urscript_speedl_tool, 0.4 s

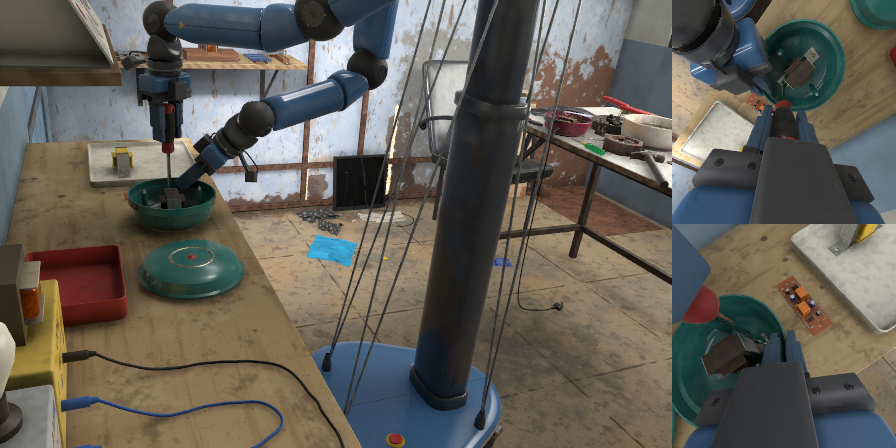R -300 494 1256, -71 71 3, 6 2 100, 11. L -323 372 1214, 0 100 0, -56 0 -83, 33. Base. Camera 1350, 3 41 91, 100 -8 0

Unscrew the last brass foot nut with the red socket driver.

speedl(in_tool([0.000, 0.000, 0.000, 0.00, 0.00, 0.00]), a=5) # right
rq_move(255) # right
speedl(in_tool([0.000, 0.000, 0.000, 0.00, -0.01, -0.14]), a=5) # left
rq_move(124) # left
set_base([0.000, 0.000, 0.000])
